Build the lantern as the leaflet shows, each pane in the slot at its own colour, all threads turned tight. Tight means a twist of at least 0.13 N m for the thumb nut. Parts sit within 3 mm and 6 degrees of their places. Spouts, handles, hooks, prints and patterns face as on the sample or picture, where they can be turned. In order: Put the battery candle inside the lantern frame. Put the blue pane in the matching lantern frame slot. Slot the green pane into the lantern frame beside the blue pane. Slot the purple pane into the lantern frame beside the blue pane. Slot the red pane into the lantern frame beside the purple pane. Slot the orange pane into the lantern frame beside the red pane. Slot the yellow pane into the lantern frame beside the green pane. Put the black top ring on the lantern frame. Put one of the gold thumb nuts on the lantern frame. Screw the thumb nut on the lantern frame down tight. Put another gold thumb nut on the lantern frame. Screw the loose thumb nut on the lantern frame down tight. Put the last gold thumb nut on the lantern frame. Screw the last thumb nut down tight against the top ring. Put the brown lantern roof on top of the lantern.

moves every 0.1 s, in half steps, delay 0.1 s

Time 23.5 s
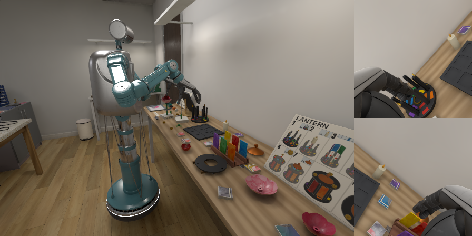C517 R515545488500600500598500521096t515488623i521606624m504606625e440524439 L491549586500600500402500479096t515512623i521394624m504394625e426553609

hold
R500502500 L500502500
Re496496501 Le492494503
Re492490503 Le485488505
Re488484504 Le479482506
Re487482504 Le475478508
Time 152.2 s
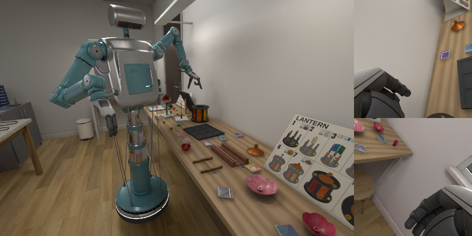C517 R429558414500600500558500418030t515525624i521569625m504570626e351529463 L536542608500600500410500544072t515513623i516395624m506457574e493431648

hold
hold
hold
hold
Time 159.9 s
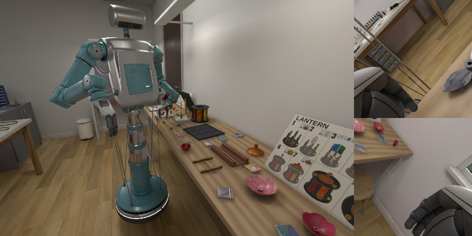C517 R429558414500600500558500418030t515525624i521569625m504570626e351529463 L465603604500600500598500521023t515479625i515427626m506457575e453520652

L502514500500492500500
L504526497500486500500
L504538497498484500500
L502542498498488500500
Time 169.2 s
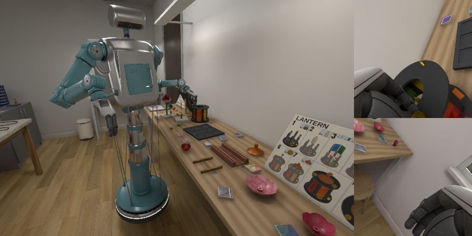C517 R429558414500600500558500418030t515525624i521569625m504570626e351530463 L533581623500600500405500531016t515475625i515433626m507455563e439530639

Lm500501509
hold
Lm499499504
hold
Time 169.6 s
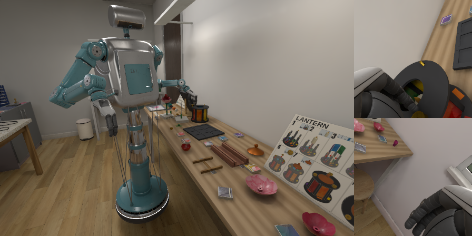C517 R429558414500600500558500418030t515525624i521569625m504570626e351530463 L533581623500600500405500531016t515475624i515431626m507457571e439530639

Lm500500502
hold
Lm500500501
L493498495
L486498490
L479498485e484492503
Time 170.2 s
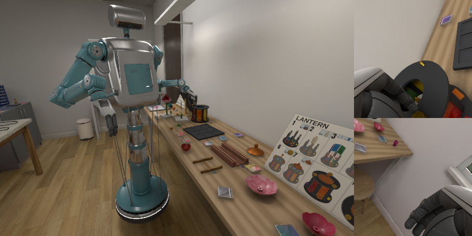C517 R429558414500600500558500418030t515525624i521569625m504570626e351530463 L533581623501600500405501531016t515475624i515431626m506457574e439530639

L483500483e487492504
L513500480
L542500483
L532500497
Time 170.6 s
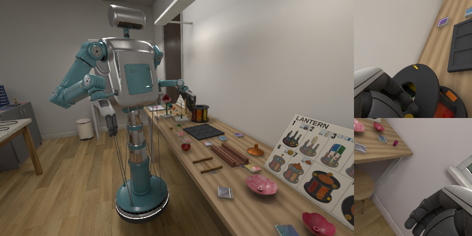C517 R429558414500600500558500418030t515525624i521569625m504570626e351530463 L531580619501600500405501531016t515475624i515431626m506457574e438529639

L505502515500500502500
L494500527t499499500
L501500532
L513500528
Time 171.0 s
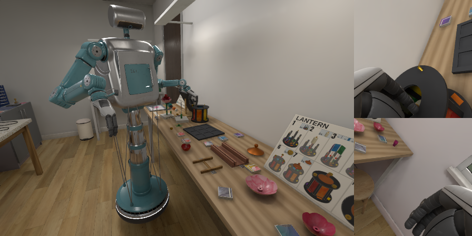C517 R429558414500600500558500418030t515525624i521569625m504570626e351530463 L534580621500600500405500531017t517476625i515431626m506457574e441529640

L518500523t498497499
L489500520t498497499
L460498517t499496499
L466500502t500499500
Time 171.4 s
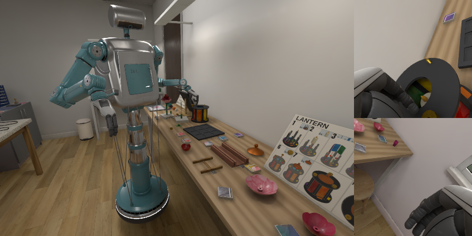C517 R429558414500600500558500418030t515525624i521569625m504570626e351530463 L535580626500600500405500531016t515475624i515431626m506457574e442527643

L495500485t501500500
L505502471t501501500i500502499
L499502468
L485500472i500503499
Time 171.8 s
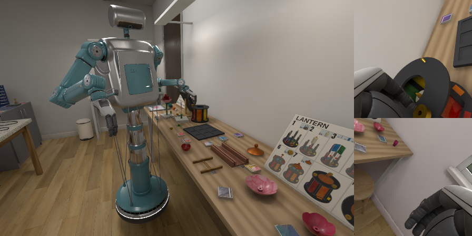C517 R429558414500600500558500418030t515525624i521569625m504570626e351530463 L532580624500600500405500531016t515474624i515430626m506457574e439527642

L484498478
L511500482
L542502483
L532502497i500499500
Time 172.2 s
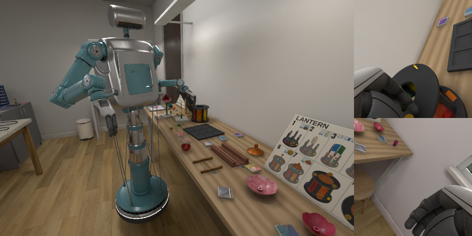C517 R429558414500600500558500418030t515525624i521569625m504570626e351530463 L531580619500600500405500531015t515475624i515432625m506457574e438529639

L505500515
L494498527
L501500532t498499500
L515500528t497499500
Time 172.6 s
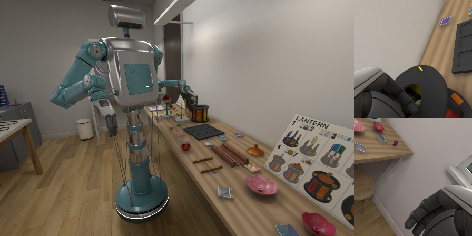C517 R429558414500600500558500418030t515525624i521569625m504570626e351530463 L534580621500600500405500531016t517476624i515432625m506457574e441529640

L518500523
L489500520t497497500
L458500517t499497500e457488497
L466500502t501499500
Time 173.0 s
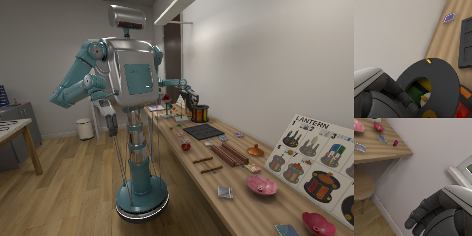C517 R429558414500600500558500418030t515525624i521569625m504570626e351530463 L536580626500600500405500531017t514476624i515432625m506457574e442527643

L495500485
L507502470
L499500468i501502500
L485500472i500503500
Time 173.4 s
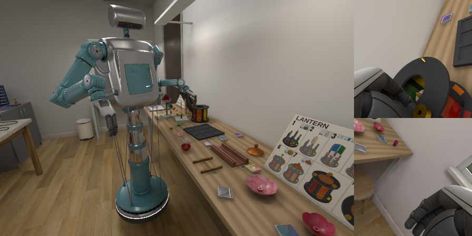C517 R429558414500600500558500418030t515525624i521569625m504570626e351529463 L532581624500600500405500531016t515474624i515430625m506457574e439528641

L484500478i500501500
L513500480i500502500
L542500483
L532500497i500501500
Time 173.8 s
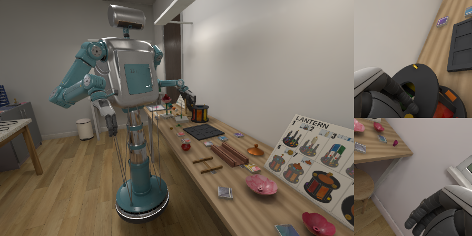C517 R429558414500600500558500418030t515525624i521569625m504570626e351529463 L531580619500600500405500531015t515474624i515432625m506457574e438529639

L505500515i499500500
L495500529t499499500i500499500
L501500532
L513500530t497499500
